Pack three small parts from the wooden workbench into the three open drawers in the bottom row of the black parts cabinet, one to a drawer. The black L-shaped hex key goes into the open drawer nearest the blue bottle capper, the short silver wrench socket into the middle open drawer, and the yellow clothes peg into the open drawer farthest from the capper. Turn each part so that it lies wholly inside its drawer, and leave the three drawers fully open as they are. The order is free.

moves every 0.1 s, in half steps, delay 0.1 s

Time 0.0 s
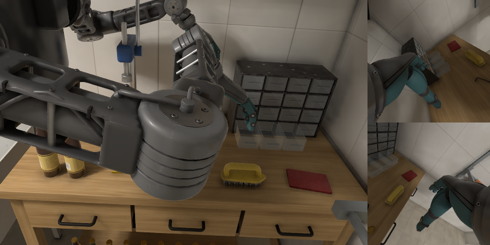C532 R532595405500600500600500500096t515488623i521606624m504606625r487607622e500548313 L520592505500600499400500501096t515512623i521394624m504394625r487393622e411570523

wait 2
R496504505505500504500
R487510512510500508500
R480514520516502515500
R472516530523504519500e495518496
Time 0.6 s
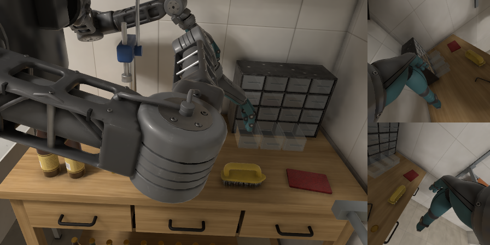C532 R530597407496600505600504500096t515488623i521606624m504606625r487607622e499551313 L520592505500600499400500501096t515512623i521394624m504394625r487393622e411570523

R463520535531506527500e492524493
R454520542537508533500e489530489
R447514550543510540500e486538491
R442506557549514546500e483544489
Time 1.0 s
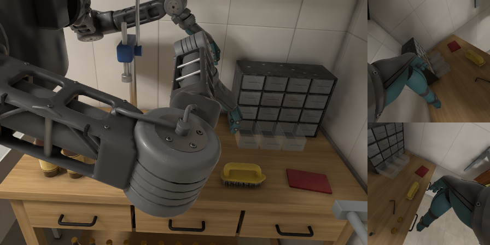C532 R521600416476593529597525498096t515488623i521606624m504606625r487607622e497557311 L520592505500600499400500501096t515512623i521394624m504394625r487393622e411569523

R439494560553518552500e479548488
R441480561557522558500e475552486
R448466559561528566500e471556485
R459450553563534575500e466558483
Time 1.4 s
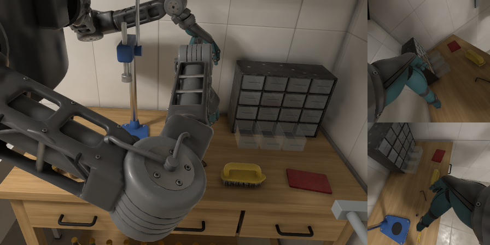C532 R508597431452558566579561503096t515488623i521606624m504606625r487607622e492568309 L520592505500600499400500501096t515512623i521394624m504394625r487393622e411570523

R473436543565538582500e460558483
R495426530567542587500e454560480
R520420514567546594500e449562481
R544420497568548598500e447560482
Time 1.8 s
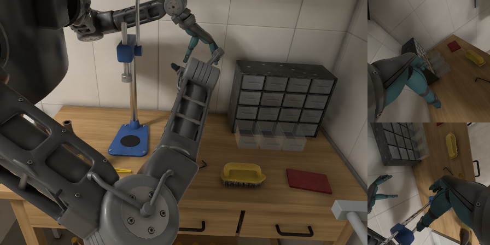C532 R504579440461489591533591525096t515488623i521606624m504606625r487607622e483580305 L520592505500600499400500501096t515512623i521394624m504394625r487393622e411570523

R554426486565546599500e447554488
R551436483562540596500e453548499
R546444485561534594500e458542510
R545456483561532594500e462540516
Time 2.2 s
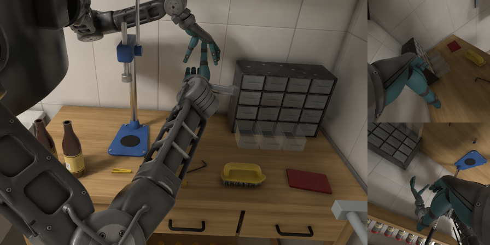C532 R517562437518439577483575564096t515488623i521606624m504606625r487607622e473590304 L520592505500600499400500501096t515512623i521394624m504394625r487393622e411570523

R549472473562530596500e461538517
R551494462562530596500e458538516
R551516455560530595500
R548538452560530595500e455534517
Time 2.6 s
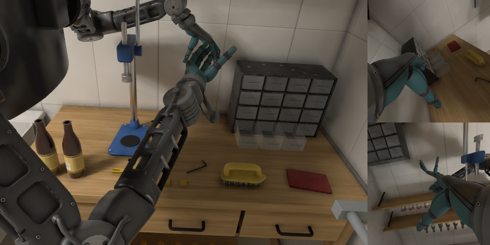C532 R530558429576447538466518592096t515488623i521606624m504606625r487607622e465598308 L520592505500600499400500501096t515512623i521394624m504394625r487393622e411569523

R541560449558530595500e458530516
R528576449556530594500e456528515
R515590450553530591500e456528515
R501596453551532586500e456524515
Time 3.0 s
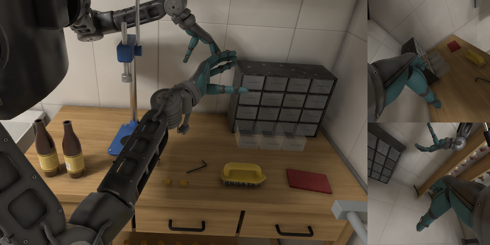C532 R539574417600503506495461592096t515488623i521606624m504606625r487607622e455604311 L520592505500600499400500501096t515512623i521394624m504394625r487393622e411570523

R486602458548534582500e458522516
R471602463543536578500e459518517
R459600467538536574500e462516516
R449592472533534570500e463514514
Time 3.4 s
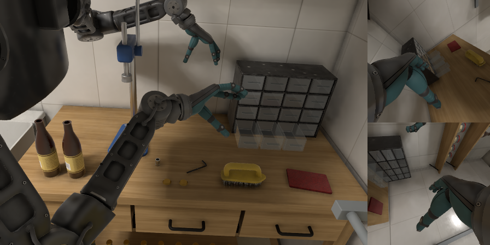C532 R534598407580559494546445569096t515488623i521606624m504606625r487607622e447608314 L520592505500600499400500501096t515512623i521394624m504394625r487393622e411569523

R441584475529532564500e465514514
R438576479523532558500e467512513
R436568482518530554500e470510512
R437556485516528549500e472506511
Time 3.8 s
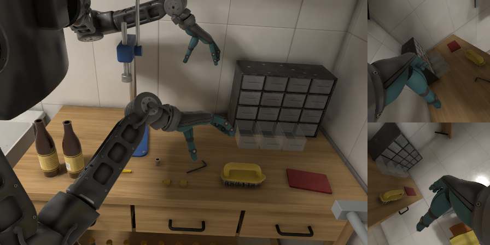C532 R520617402543590495582463544096t515488623i521606624m504606625r487607622e439611316 L520592505500600499400500501096t515512623i521394624m504394625r487393622e411570523

R438546487513526544500e475506510
R444538490509522538500e479506509
R452532491506518530500e485504507
R460524491503514525500e485502505
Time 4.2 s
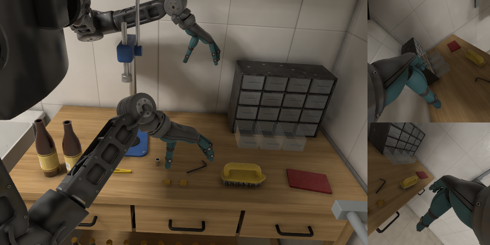C532 R506627400513599498596487525096t515488623i521606624m504606625r487607622e434612318 L520592505500600499400500501096t515512623i521394624m504394625r487393622e411570523

R468516494503512520500e489502507
R477510498503508514500e494502504
R487506499502504507500
R496502499
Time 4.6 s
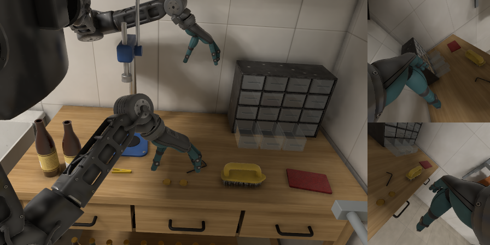C532 R499631399501600500598499518096t515488623i521606624m504606625r487607622e433612318 L520592505500600499400500501096t515512623i521394624m504394625r487393622e411570523

hold
hold
L500502500502502501500
R500500500 L496508499506510507500
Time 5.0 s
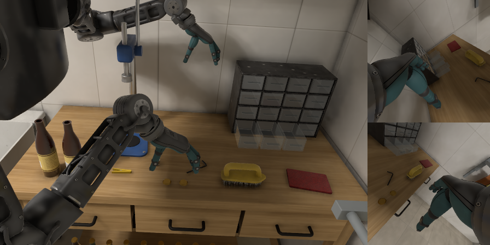C532 R499631399500600500599500517096t515488623i521606624m504606625r487607622e433612318 L520592505500600500400500501096t515512623i521394624m504394625r487393622e411569523

L488518498516526519500
L479526499525542529500e525454524
L471530502531554537500e533446525
L464530510533560542500
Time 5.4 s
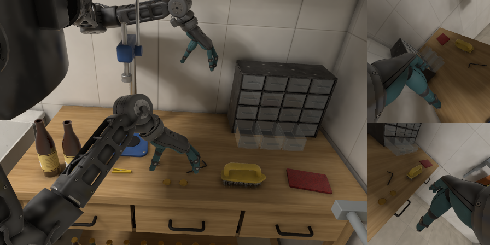C532 R499631399500600500598500517096t515488623i521606624m504606625r487607622e433612318 L515597506483597519406479527096t515512623i521394624m504394625r487393622e416561527

L462522520531562544500
L464516523525554542500
L471508519518540532500
L482502513509524521500
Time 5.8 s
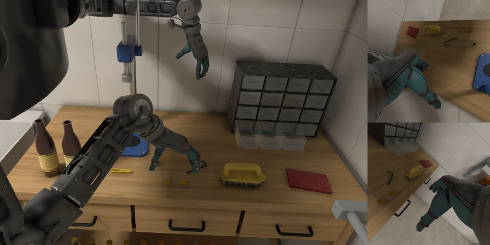C532 R499631399500600500598500517096t515488623i521606624m504606625r487607622e432612318 L507600511470584546433447552096t515512623i521394624m504394625r487393622e423547531

L493500506
hold
L500500500500500500500
hold
hold
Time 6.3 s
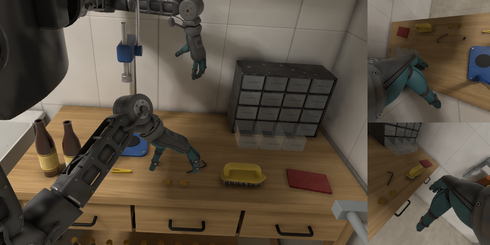C532 R499631399500600500598500517096t515488623i521606624m504606625r487607622e432612318 L506600512469582548437444554096t515512623i521394624m504394625r487393622e424545532

B501500504
B504500510
B507500518
B510500526
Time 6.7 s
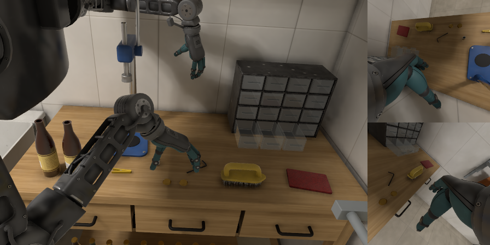C532 R500631401500600500598500520096t515488623i521606624m504606625r487607622e436612319 L504600515468582547436444553096t515512623i521394624m504394625r487393622e421545532

B512499533
B515499540
B518499546
B521498553
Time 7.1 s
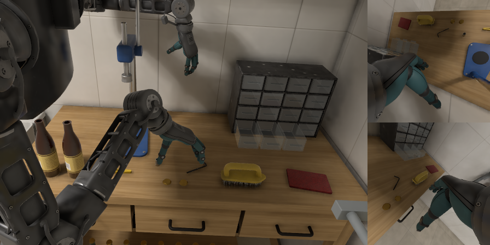C532 R504631411500600500595500531096t515488623i521606624m504606625r487607622e450612322 L496600525463582543430444545096t515512623i521394624m504394625r487393622e411545532

B523497558
B525495564
B526493569
B528492573
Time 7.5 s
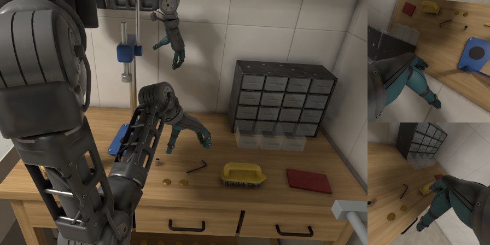C532 R509631427500600500588500548096t515488623i521606624m504606625r487607622e473612329 L480600536455582535423444531096t515512623i521394624m504394625r487393622e395545528

B530490576
B530487579
B530485582
B530484584
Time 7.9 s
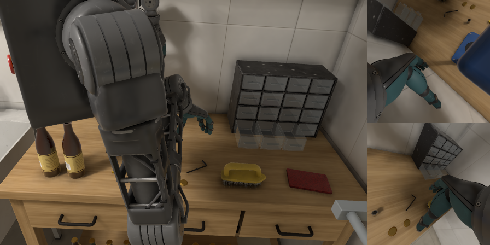C532 R512631444500600500574500567096t515488623i521606624m504606625r487607622e499612340 L458600544448582524418445512096t515512623i521394624m504394625r487393622e377545516

B529482585
B527480585
B525479585
B523478584
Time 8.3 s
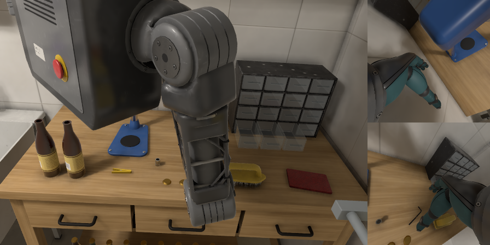C532 R511631460500600500554500584096t515488623i521606624m504606625r487607622e524612356 L433600542444582510417445491096t515512623i521394624m504394625r487393622e362545495

B521478582
B518478580
B515478577
B513479573
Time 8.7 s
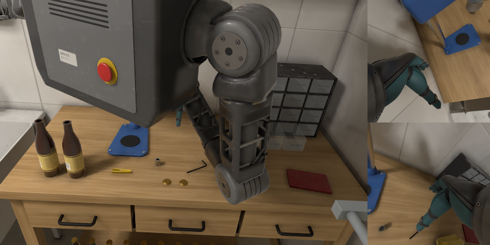C532 R505631470500600500533500594096t515488623i521606624m504606625r487607622e543612373 L409600532443582497422445472096t515512623i521394624m504394625r487393622e352545469

B511481569
B509482565
B507484559
B505486553
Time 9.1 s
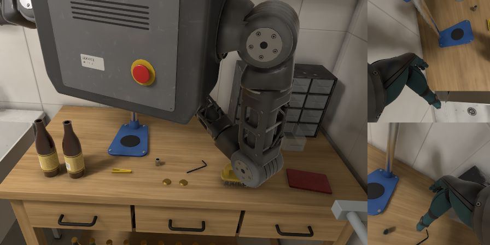C532 R497631475500600500514500599096t515488623i521606624m504606625r487607622e553612387 L392600517445582486429445457096t515512623i521394624m504394625r487393622e348545444

B504488547
B503489541
B502491534
B501494527
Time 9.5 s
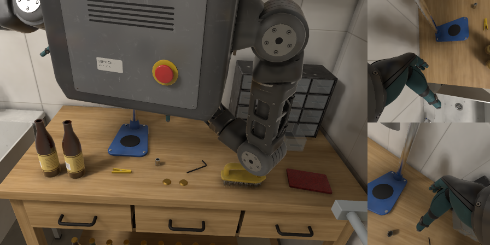C532 R491631477500600500501500600096t515488623i521606624m504606625r487607622e558612396 L381600505447582479435444448096t515512623i521394624m504394625r487393622e347545427

B501496519
B500497511
hold
hold
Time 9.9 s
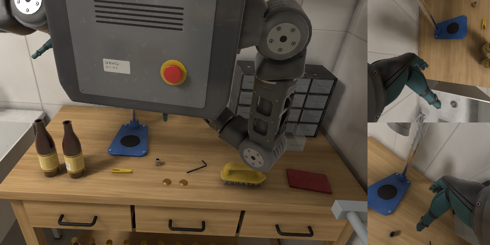C532 R489631476500600500497500600096t515488623i521606624m504606625r487607622e559612399 L378600501448582477437444446096t515512623i521394624m504394625r487393622e347545422

hold
hold
hold
hold
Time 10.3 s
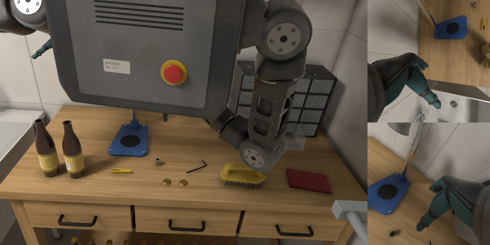C532 R489631477500600500498500600096t515488623i521606624m504606625r487607622e559612399 L378600501448582477437444446096t515512623i521394624m504394625r487393622e347545422

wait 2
Ri501500500r500489501
Ri502500500m501500500r500458494
Ri502500500m502500500r502437467
Rm502500500r503449448
Rr502478457
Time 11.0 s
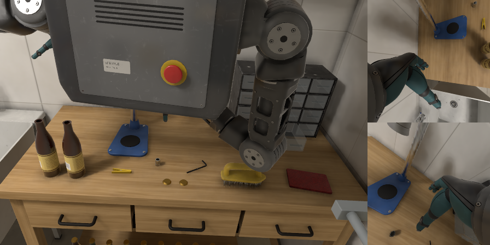C532 R489631477500600500498500600096t515488623i523606624m505606625r488550603e559612399 L378600501448582477437444446096t515512623i521394624m504394625r487393622e347545422

Rr501496479
Rr500499493
Rt500501500i501499500m500499500r500500495
R491506490t500512501i501485501m500488500
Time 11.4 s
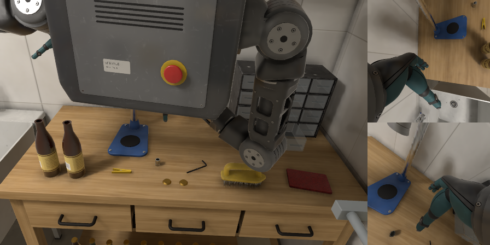C532 R489631477500600500498500600096t515488623i523605624m506606625r490539569e559612399 L378600501448582477437444446096t515512623i521394624m504394625r487393622e347545422

R477516476i500485501
R462526458500502500500t500514501i500487500m500488500
R450534445t500511500i500488500m500488500
R444540438500502500500t500512500i500488500m500488500
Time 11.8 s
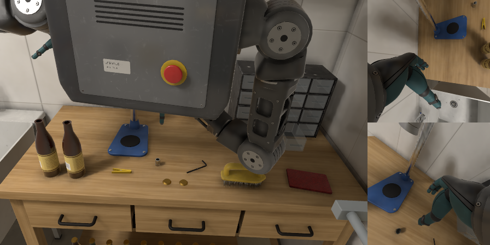C532 R483635470500600500499500600074t515502625i524589625m506593625r490540566e555613394 L378600501448582477437444446096t515512623i521394624m504394625r487393622e347545422

R440540437500502500500t500513500i500488500m500488500
R440540437t500512500i500488500m500488500e471502474
R442540438498502499500t500510500i500495500m500488500e472500477
R444538438t500509500i500495500m500495500e469500475
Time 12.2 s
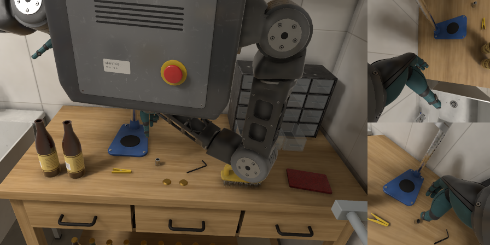C532 R471643457500600500500500600043t515517624i524573625m506577625r490540566e549613388 L378600501448582477437444446096t515512623i521394624m504394625r487393622e347545422

R444538440t500502500i500497500m500495500e469498475
R453532450t500503500m500497500
R466522466t500502499m500497499
R481514478t501511498i499495499m500495498r500500497
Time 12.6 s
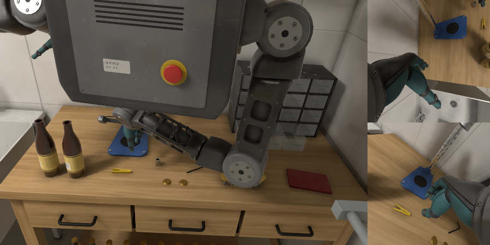C532 R460650446500600500500500600033t515522625i524570625m506570625r490540566e543613384 L378600501448582477437444446096t515512623i521394624m504394625r487393622e347545422

R492508488t500503500i500498500m500498500r500500499
R496502494t500507499i500496499m500496499r500500498
Rt499496501i500502500m500502501r500500502
hold
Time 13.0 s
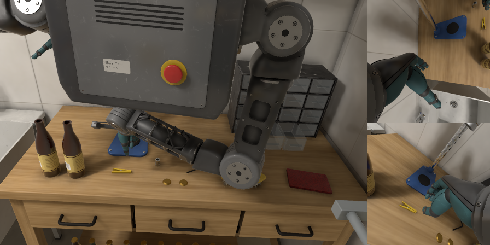C532 R458652443500600500500500600022t515529623i524566625m506567624r490540564e542613383 L378600501448582477437444446096t515512623i521394624m504394625r487393622e347545422

Ri500503501
hold
Rt500499500
hold
R501500503
hold
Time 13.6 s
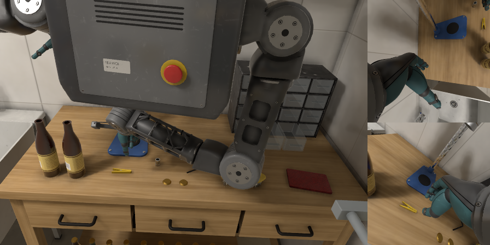C532 R458652443500600500500500600029t515525624i524569626m506569625r490540566e542613383 L378600501448582477437444446096t515512623i521394624m504394625r487393622e347545422

hold
hold
R491526501
R482552502
R475570503500502500500
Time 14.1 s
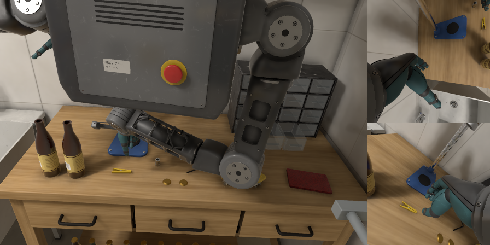C532 R457656444500600500500500600030t515525624i524569626m506569625r490540566e541613383 L378600501448582477437444446096t515512623i521394624m504394625r487393622e347545422

R474576505e480500518
R478570502e488502536
R486560503e499500549
R493546502e504498546
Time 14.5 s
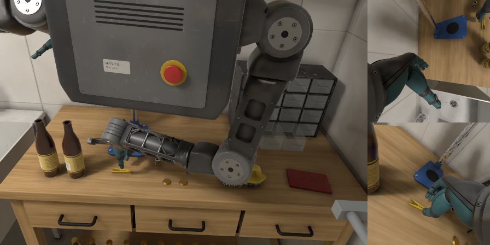C532 R452671444501600500501500600030t515525624i524569626m506569625r490540566e538613390 L378600501448582477437444446096t515512623i521394624m504394625r487393622e347545422

R497534501e507498539
R501518498e505500521
hold
hold
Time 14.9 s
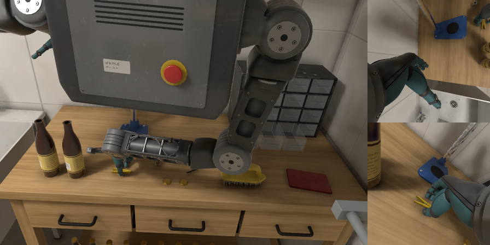C532 R451677445500600500501500600030t515525624i524569626m506569625r490540566e539612395 L378600501448582477437444446096t515512623i521394624m504394625r487393622e347545422

R500500500
hold
R500504500e502500507
R500506500e503500514
Re502498511
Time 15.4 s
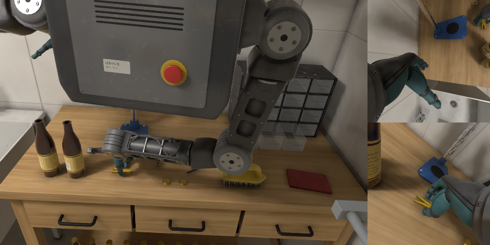C532 R451677445500600500501500600029t515525624i523569625m506569625r490540566e539612397 L378600501448582477437444446096t515512623i521394624m504394625r487393622e347545422

R501506498500500500500i501501500
hold
Rt501500500
Rt501504500i500496500m500495500
R500504500
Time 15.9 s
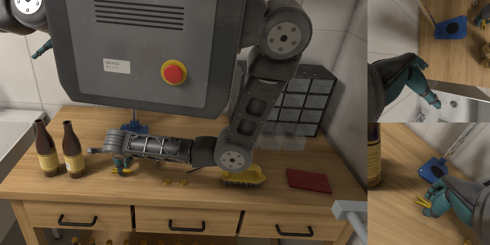C532 R451677445500600500501500600029t514525624i524569625m506569625r490540566e539612397 L378600501448582477437444446096t515512623i521394624m504394625r487393622e347545422

R501500498i500495500m500495500
Rt500505500i500495500m500495500
Rt500504500i500495500m500495500
Rt500504500i500495500m500495500
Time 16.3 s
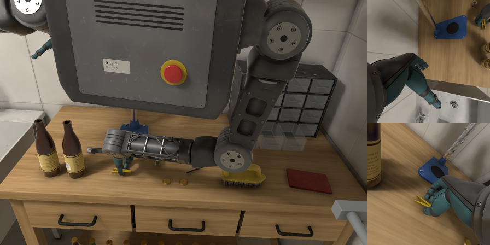C532 R451677444500600500501500600019t515529624i524563626m506562625r490540566e539612397 L378600501448582477437444446096t515512623i521394624m504394625r487393622e347545422

Rt500504500i500494500m500495500
Rt500504500i500494500m500495500
Rt500499500i500494500m500495500
R500502500t500504499i499498499m500499499r500500499
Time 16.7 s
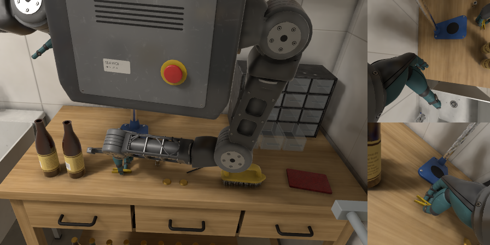C532 R451676444500600500501500600012t515531625i524558626m506557626r490540566e539612397 L378600501448582477437444446096t515512623i521394624m504394625r487393622e347545422

Rt501511497i499497498m500498498r500500497
Rt502517495i498496497m500497497
Rt502515496m500495498r500500497
R502496501i499493498m500494497r500500497
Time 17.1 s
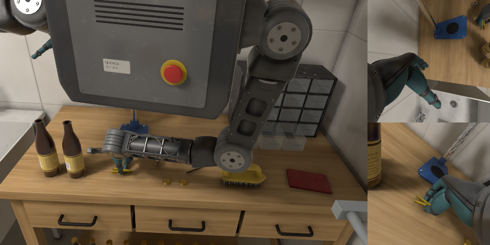C532 R451677444500600500501500600010t515533624i524558625m506557625r490540564e539612397 L378600501448582477437444446096t515512623i521394624m504394625r487393622e347545422

R502478501
R502456501t501512496i499492498m499493497r500500497
R507430503500496500500
R517410506500494500500r500501497
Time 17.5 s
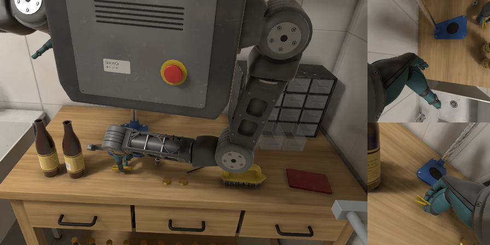C532 R452670445500600500501500600010t515533624i524558626m506557625r490540560e541612397 L378600501448582477437444446096t515512623i521394624m504394625r487393622e347545422

R532402512500492500500e540502513
R544404514500490500500e548500520
R566424523500488500500t502513496m500494498r500501498
R586450528500488500500
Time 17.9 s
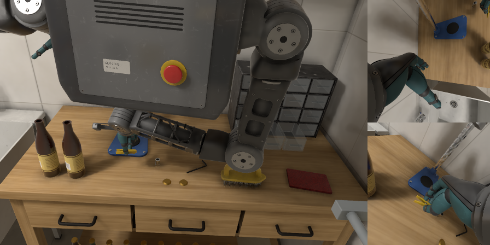C532 R459650447499600500494500600010t515533624i524557626m506557625r490541558e552612399 L378600501448582477437444446096t515512623i521394624m504394625r487393622e347545422

R601476534501488498500
R604492537501488498500e603478509
R605498538500490500500e606470508
R605500538500490500500e606462504
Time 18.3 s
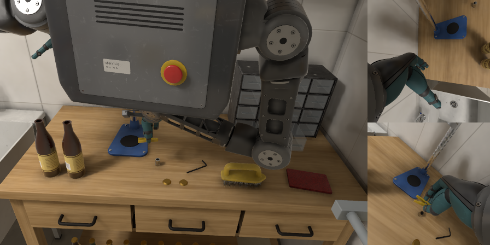C532 R481645454500600500485500599010t515533624i524557626m506557625r490542556e574608401 L378600501448582477437444446096t515512623i521394624m504394625r487393622e347545422

R604502535500490500500e603456500
R606500536500490500500
R607500534500490500500
R607500534498490499500
